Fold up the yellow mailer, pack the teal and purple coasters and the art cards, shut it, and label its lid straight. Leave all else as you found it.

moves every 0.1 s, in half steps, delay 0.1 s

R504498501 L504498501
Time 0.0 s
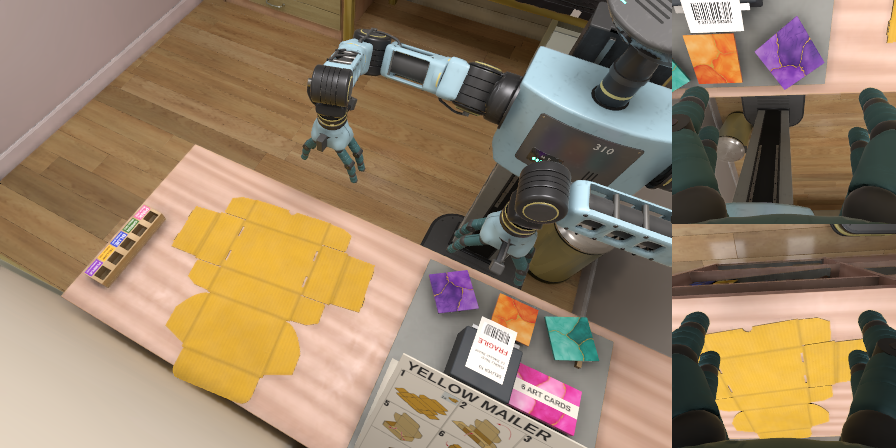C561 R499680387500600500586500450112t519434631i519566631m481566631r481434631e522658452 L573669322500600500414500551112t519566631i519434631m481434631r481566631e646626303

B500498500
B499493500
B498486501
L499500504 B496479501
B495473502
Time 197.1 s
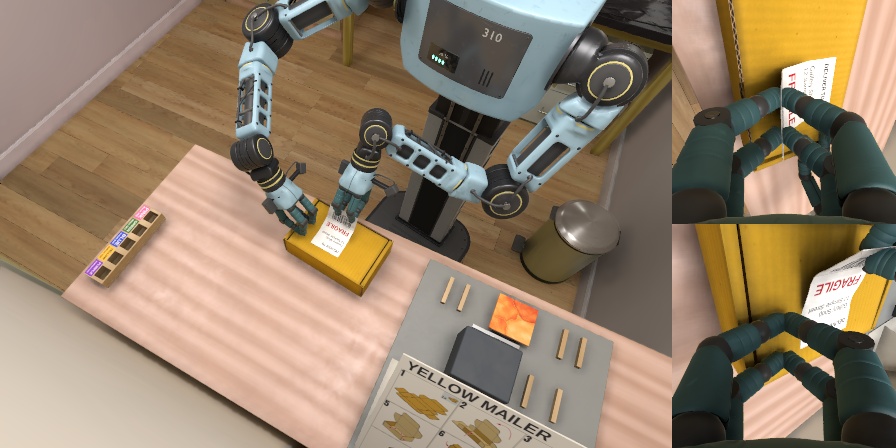C561 R482705358546582466569443456000t518496629i519505629m481504629r481494629e463644451 L506697362474589462451454426000t519503630i519493630m481494630r481504630e590674362

Rm500466474
Ri500466475
Rt500517490i500473482m500472481r500527482
Rt500511494i500481489m500480488r500518489 L501496498
Rt500505498i500491495m500490494r500509495 L499490496498500501500
Rt500498501i500500499m500499499r500499500 L496482491
Ri500501500 L495474486495500503500
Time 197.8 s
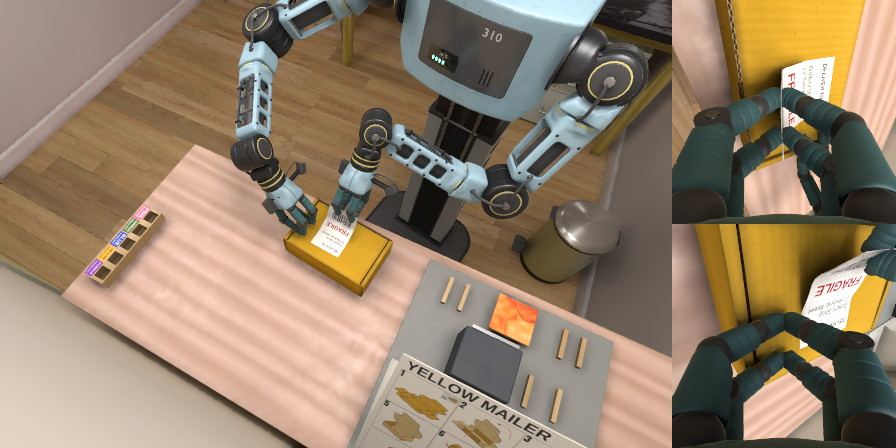C561 R482705358546582466569443456000t518495629i519506629m481505630r481493629e463644451 L506697361474589462451454426000t519503630i519493630m481494630r481504630e589673361

Rm500499499 L494470484495502503500
Ri500499500 L492468483495502503500
Rt500510495i500485492m500484491r500515492 L493466486495502505500e488494497
Rt500519489i500471481m500471480r500527482 L495462486495500505500
Rt500523485i500466474m500466473r500533475 L497462489490500508500
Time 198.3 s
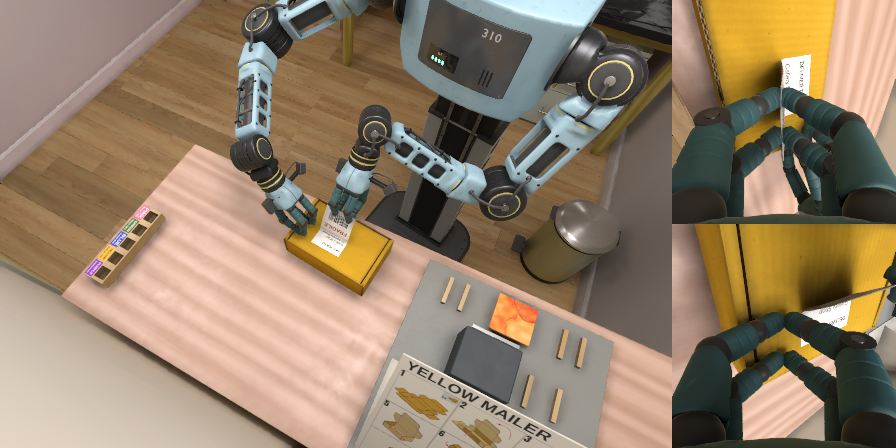C561 R482705358546582466569443456000t519495629i519506629m481505629r481494629e462644451 L504691358472587459451450428000t519503630i519493630m481494630r481504630e587672360

Rt500522486i500467475m500467474 L497464489485500511500
Rt500522486m500467474 L495466488480500513500
Rm500466474r500533476 L496468491475500516500
Ri500467475 L498476493470500519500
R502496501t500523486 L502484499467500523500
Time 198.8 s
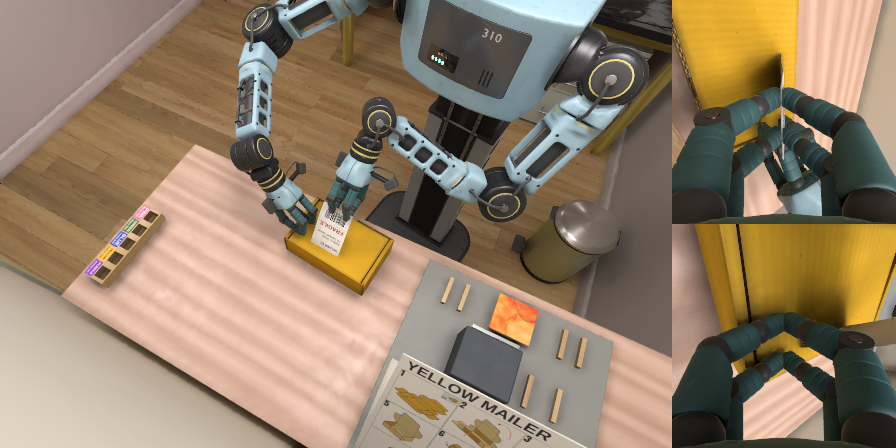C561 R482705358546582466569443456000t518495628i519505629m481504629r481495628e463644451 L503684356465579449456439435000t519503630i519493630m481494630r481504630e587671357

R501478504t500517490i500473482m500472481r500526483 L503492503464500526500
R497462505497496503500t500511495i500482490m500481489r500518490 L505498503462502525500
R495458505494476517500t500505498i500491495m500490494r500509495 L506504502462502525500
R495466505489454534500t500498501i500501500m500499499r500499500 L508510502462502525500t500478486i500535472m500534473
R495476505486434548500m500499499 L508516500462502525500
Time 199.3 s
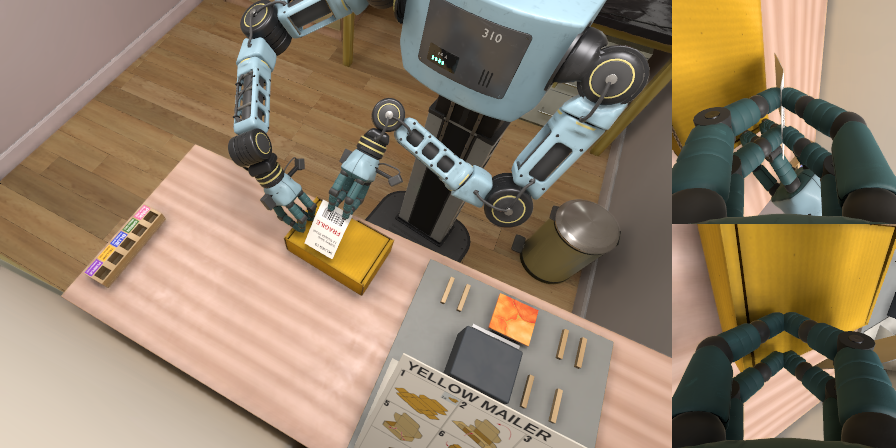C561 R481700359544583467574445462000t519495629i519506629m481505630r481493629e461641452 L503682355453557432467418453000t519503630i519493630m481494630r481504630e592672354

R495480503486424552500m500499499 L511522499464504526500
R495482503488420553500e493478471 L511526499464506526500
R495484503491418551500t500509495i500485492m500485492r500515492e494478467 L511526499467506524500
R493482502493416550500t500518488i500472481m500473480r500527481e494476466 L509520498474504520500
R493482504498414547500t500520487i500471478m500471477r500529478e497480464 L508514500482504514500
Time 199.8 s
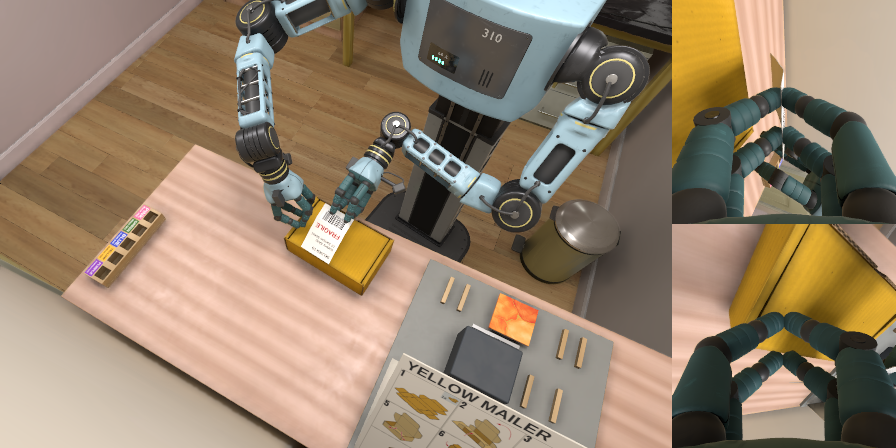C561 R479697359527594478596475511000t519494629i519505629m481504629r481493629e460637447 L504686355444530423482405475000t519503630i519493630m481494630r481504630e596673352

R493482504503414544500t500512493i500480487m500479486r500520487e498478460 L504508499
R495482503505412543500t500506497i500489493m500488493r500511493 L504504499
R495484503508414539500t500499500i500498499m500498499r500502499
R495486503512420534500t500496502i500503501m500503501r500497501
R497488503511436528500t500497501
